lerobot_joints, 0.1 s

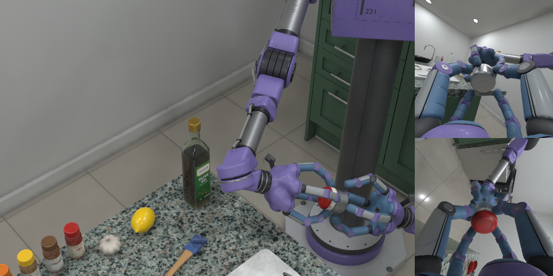R joints 61 12 25 123 -143 -6, 706 -177 89, -22 87 -44, 57 48 67, 55, tips 0 -37 178, 38 0 178, 0 38 178, -36 0 178. L joints 38 -12 27 143 -96 59, 692 -129 67, 22 -87 44, -53 27 80, 76, tips 0 47 179, 48 0 179, 0 -48 179, -48 0 179. Camera 1925 -311 1360, -74 -11 -66, -13 99 -2
{"right_j1.pos": 61.1, "right_j2.pos": 11.7, "right_j3.pos": 25.4, "right_j4.pos": 123.1, "right_j5.pos": -143.5, "right_j6.pos": -5.7, "right_grip.pos": 28, "right_thumb_x.pos": 0.0, "right_thumb_y.pos": -36.6, "right_thumb_z.pos": 178.3, "right_index_x.pos": 37.9, "right_index_y.pos": 0.1, "right_index_z.pos": 178.1, "right_middle_x.pos": 0.4, "right_middle_y.pos": 37.5, "right_middle_z.pos": 178.2, "right_ring_x.pos": -36.2, "right_ring_y.pos": 0.3, "right_ring_z.pos": 178.1, "left_j1.pos": 38.3, "left_j2.pos": -11.9, "left_j3.pos": 26.9, "left_j4.pos": 143.0, "left_j5.pos": -95.6, "left_j6.pos": 59.4, "left_grip.pos": 39, "left_thumb_x.pos": 0.0, "left_thumb_y.pos": 47.4, "left_thumb_z.pos": 178.7, "left_index_x.pos": 47.8, "left_index_y.pos": 0.0, "left_index_z.pos": 178.9, "left_middle_x.pos": 0.0, "left_middle_y.pos": -47.8, "left_middle_z.pos": 178.9, "left_ring_x.pos": -47.8, "left_ring_y.pos": 0.0, "left_ring_z.pos": 178.9}

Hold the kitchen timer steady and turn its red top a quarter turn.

{"right_j1.pos": 61.2, "right_j2.pos": 11.8, "right_j3.pos": 25.3, "right_j4.pos": 123.2, "right_j5.pos": -143.5, "right_j6.pos": -5.7, "right_grip.pos": 20, "right_thumb_x.pos": 0.0, "right_thumb_y.pos": -13.4, "right_thumb_z.pos": 167.3, "right_index_x.pos": 4.3, "right_index_y.pos": -0.9, "right_index_z.pos": 161.1, "right_middle_x.pos": 1.8, "right_middle_y.pos": 3.7, "right_middle_z.pos": 160.2, "right_ring_x.pos": -3.9, "right_ring_y.pos": 0.1, "right_ring_z.pos": 160.7, "left_j1.pos": 38.8, "left_j2.pos": -12.7, "left_j3.pos": 26.8, "left_j4.pos": 142.2, "left_j5.pos": -94.3, "left_j6.pos": 59.0, "left_grip.pos": 34, "left_thumb_x.pos": 0.0, "left_thumb_y.pos": 42.4, "left_thumb_z.pos": 178.7, "left_index_x.pos": 42.8, "left_index_y.pos": 0.0, "left_index_z.pos": 178.9, "left_middle_x.pos": 0.0, "left_middle_y.pos": -42.8, "left_middle_z.pos": 178.9, "left_ring_x.pos": -42.8, "left_ring_y.pos": 0.0, "left_ring_z.pos": 178.9}
